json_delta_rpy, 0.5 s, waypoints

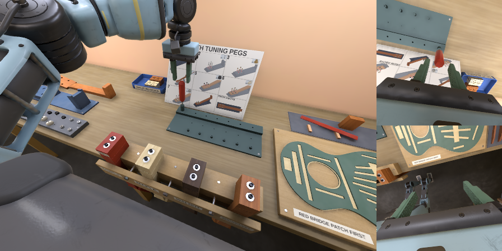R 291 -365 302, 0 0 -100, 0 -100 0, 110. L 633 217 182, -1 1 -100, 0 100 1, 44. Base. Head 20 48. Camera 188 27 448, 63 23 -74, 34 -94 0

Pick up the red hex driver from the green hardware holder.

{"right": {"position": {"x": 0.3, "y": 0.2, "z": 0.0}}, "left": {"position": {"x": 3.5, "y": -0.2, "z": -81.9}, "rotation": {"roll": -0.2, "pitch": 0.7, "yaw": 0.1}}, "base": {"forward": 0.0, "left": -0.2, "turn_left": 0.0}, "head": {"pan": -0.1, "tilt": 0.0}}
